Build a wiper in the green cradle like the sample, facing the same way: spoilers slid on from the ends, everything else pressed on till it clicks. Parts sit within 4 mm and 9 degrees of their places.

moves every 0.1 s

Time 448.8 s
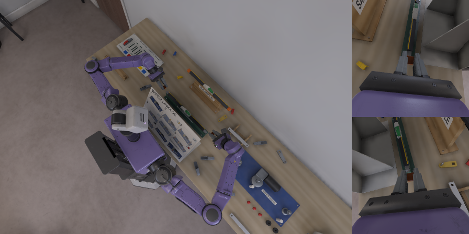C572 R552802324456569558580501560020e542765215 L481805402549568445425499433019e371772420

R483512505500488500500
R489509503
hold
hold
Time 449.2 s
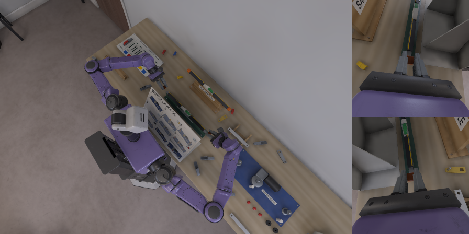C572 R549805325452569554575501566020e544765217 L481805402549568445425499433019e371772420

hold
hold
L506504493
L512508487
L514511485501501500500
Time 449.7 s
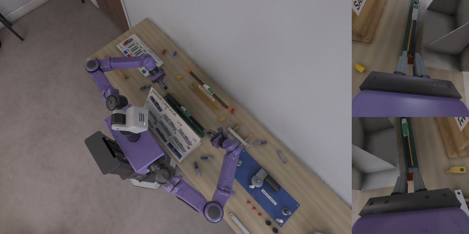C572 R549805325452569554575501566020e543765217 L483806399548568444425499434019e372772421

L511511488
L506511494
L502511497
hold
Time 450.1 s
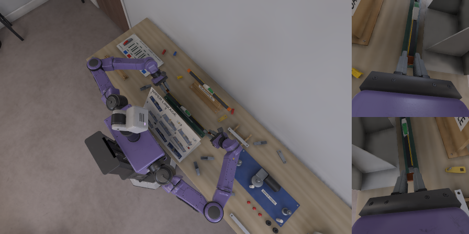C572 R549805325452569554575501566020e543765217 L485810397548568445425500434019e375770422

L500504500
hold
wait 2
L500501500
L500502500
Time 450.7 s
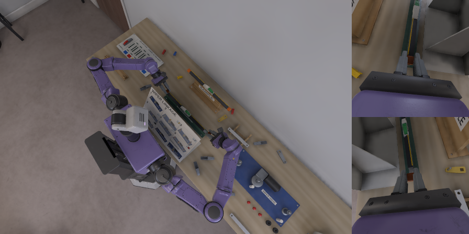C572 R549805325452569554575501566020e543765217 L485811397548568445425500434019e375770422

L500504500499500500500
L500505500
L500507500
L500507500
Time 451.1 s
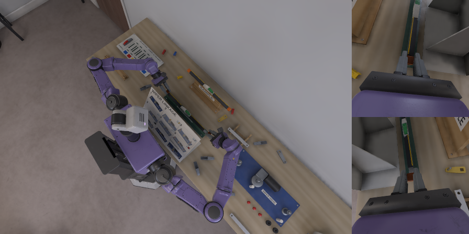C572 R549805325452569554575501566020e543765217 L485812397548567444425499434019e375770422

L499508500
L499510500
L500513500
L500515500
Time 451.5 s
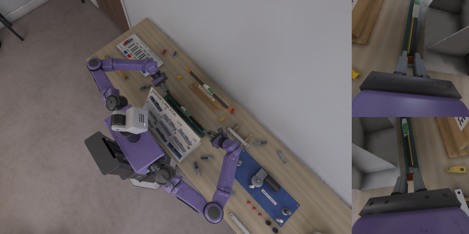C572 R549805324452569554575500566020e543765217 L485812397549567444425500434020e375771422

L500501502500500500500
L500501501500500501500
hold
hold
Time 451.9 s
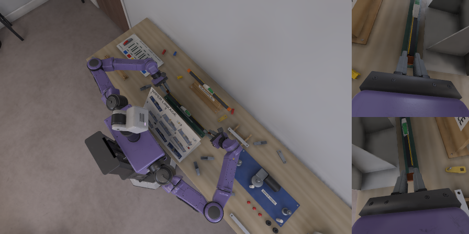C572 R549805325452569554575501566020e543765217 L485812397549567444425500434019e375771422

hold
hold
L500501501500500501517
hold
hold
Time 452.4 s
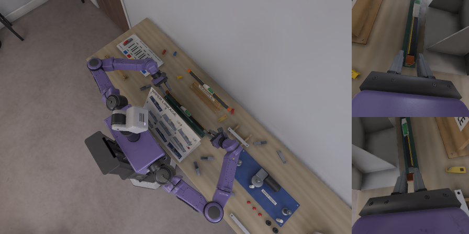C572 R549805325452569554575501566020e543765217 L485813397548567444425499434036e375770422

hold
hold
hold
R493504508
R487508515
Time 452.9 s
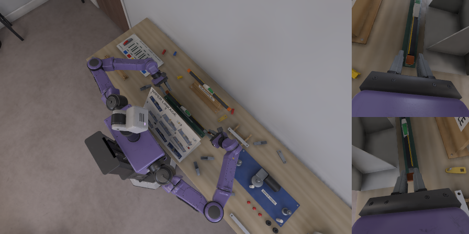C572 R548806326452569554575501566020e544765218 L485813397548567444425499434036e375770422

R485510517
R488510514 L499500500
R493511508501500500500
R497511503
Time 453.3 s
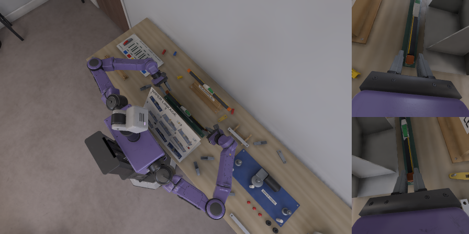C572 R544809330452569554575500566020e546765220 L485813397548567444425499434036e375770422

R499508500
hold
R500502500
L500500500
hold
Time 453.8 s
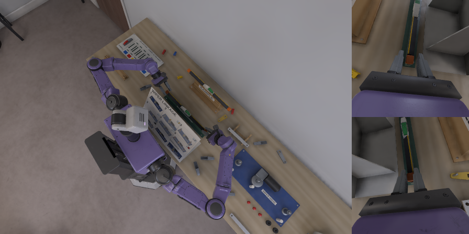C572 R544811330452568555575500566020e546765220 L485813397548567444425499434036e375771422

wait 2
R500502500
R500504500
R500506500
R500506500
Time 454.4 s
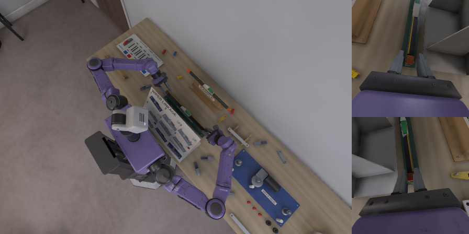C572 R544812330452568555575500566020e546765220 L485813397548567444425499434036e375770422

R500507500
R500509500
R500511500
R500514500
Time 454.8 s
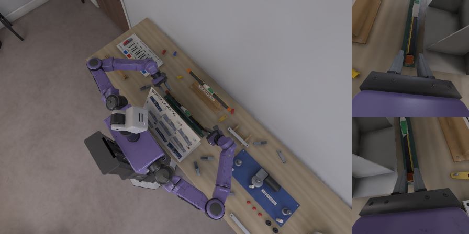C572 R544812330452568556575499566020e546766220 L485813397548567444425499434036e375770422

R500516501
R501501501500500500500
R501501501499500500500
hold
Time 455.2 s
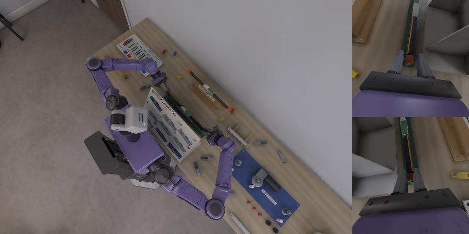C572 R544812330451568555575500566020e546766220 L485813397548567444425499434036e375771422

R500501501
hold
hold
R500501501499500500517
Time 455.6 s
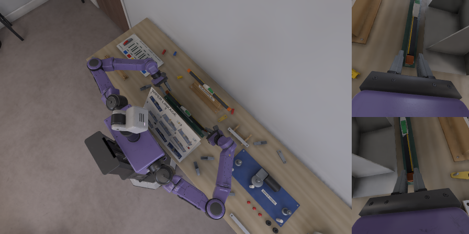C572 R544812330452568555575500566020e546766220 L485813397548567444425499434036e375771422

hold
hold
hold
hold
hold
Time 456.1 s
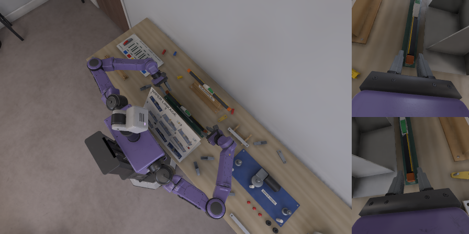C572 R544813330452568554575500566037e546765221 L485813397548567444425499434036e375770422

R499490500 L500490500
R500478499 L499479501
R504463495 L496463505
R509453489 L491453510
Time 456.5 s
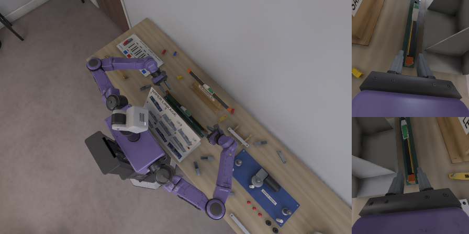C572 R544807330452569555575500566037e545764220 L485807398548567444425499434036e374770422

R514451483 L485451517
R517455479 L482455521
R517465479 L482465520
R515473482 L485474517
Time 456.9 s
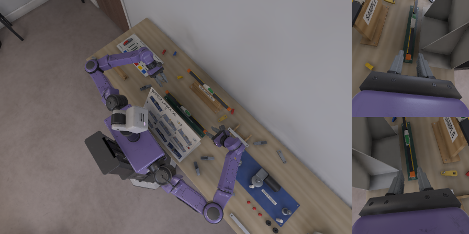C572 R550791324452569555575500566037e543762217 L479792404549567444425499434036e372771420

R510484489 L490485511
L495493506
hold
hold
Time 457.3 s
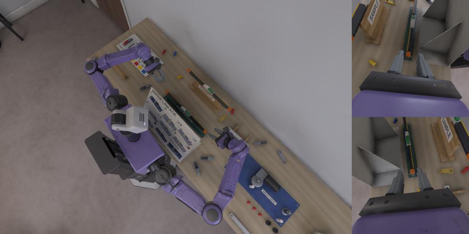C572 R552787321452568555575500566037e542762216 L477788407548567444425499434036e371772420

hold
hold
hold
hold
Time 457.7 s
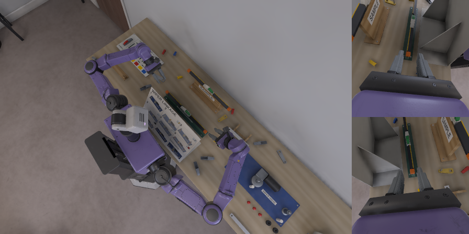C572 R552787321452569554575500566037e542762216 L477788407548567444425499434036e371772420

hold
hold
hold
hold
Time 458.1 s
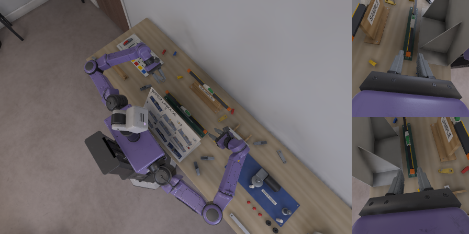C572 R552787321452569554575500566037e542762216 L477788407548567444425499434036e371772420

done
